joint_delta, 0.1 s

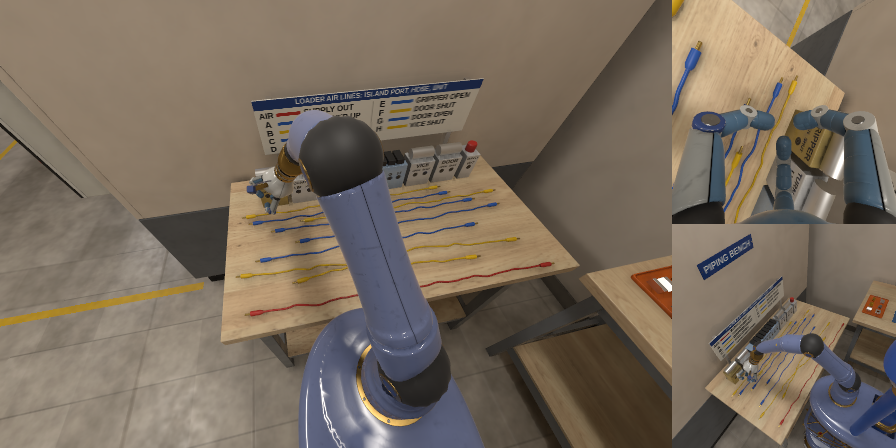R joints -26 31 -17 99 -125 -41 153, 584 232 143, 25 48 -84, 96 -6 26, 24, tips 0 -20 132, 18 10 132, -18 10 132. Torso joints 543. Base. Head -12 52. Camera 14 135 711, 60 -13 -79, -21 -98 0

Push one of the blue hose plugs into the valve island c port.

R509523507490514507483501t500500500i500500500m500500500 B500500500
